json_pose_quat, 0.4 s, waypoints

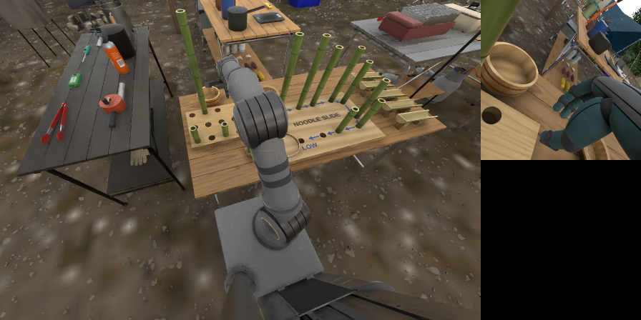R 632 6 131, 10 -3 -99, 97 -23 11, 30, tips 13 18 105, 18 61 105, 3 60 105. Base. Head -17 59. Camera 5 139 593, 50 -15 -86, -29 -96 0
{"arm": {"position": [0.632, 0.006, 0.131], "rotation": [0.044, 0.784, 0.618, 0.031], "gripper": 0.030, "thumb": [0.013, 0.018, 0.105], "index": [0.018, 0.061, 0.105], "middle": [0.003, 0.060, 0.105]}, "base": [0.000, 0.000, 0.000], "head": [-0.299, 1.026]}

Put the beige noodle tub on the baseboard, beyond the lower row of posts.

{"arm": {"position": [0.703, 0.068, 0.106], "rotation": [0.050, 0.675, 0.734, 0.053], "thumb": [0.013, 0.018, 0.104]}, "head": [-0.296, 1.027]}
